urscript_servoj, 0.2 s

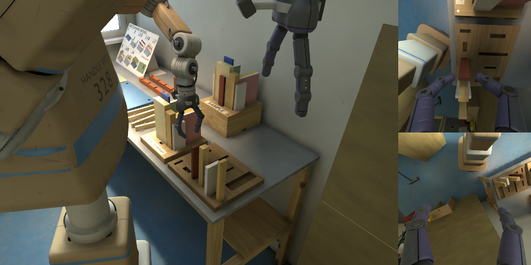R joints 136 4 -112 78 -84 48 68, 392 -122 576, 0 0 -100, 0 100 0, 126, tips 0 -74 146, 0 74 147. L joints 81 58 -121 111 -48 -16 -11, 301 343 191, 6 -11 -99, 84 54 -1, 39, tips 0 30 145, 0 -26 146. Torso joints 761. Base. Camera 185 -550 779, 14 83 -55, 99 -15 1
servoj([2.3652, 0.0683, -1.9513, 1.3670, -1.4733, 0.8319, 1.1815]) # right
rq_move(0) # right
set_thumb([0.000, -0.074, 0.146]) # right
set_index([0.000, 0.074, 0.147]) # right
servoj([1.4152, 1.0172, -2.1032, 1.9417, -0.8341, -0.2781, -0.1852]) # left
rq_move(176) # left
set_thumb([0.000, 0.030, 0.145]) # left
set_index([0.000, -0.026, 0.146]) # left
set_torso([0.761])
set_base([0.000, 0.000, 0.0000])

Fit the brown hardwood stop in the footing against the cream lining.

servoj([2.3676, 0.0670, -1.9504, 1.3658, -1.4750, 0.8347, 1.1811]) # right
servoj([1.4130, 0.9215, -2.1215, 1.8984, -0.8018, -0.2772, -0.2023]) # left
rq_move(165) # left
set_thumb([0.000, 0.031, 0.146]) # left
set_index([0.000, -0.031, 0.146]) # left
set_torso([0.760])
set_base([0.000, 0.000, 0.0001])
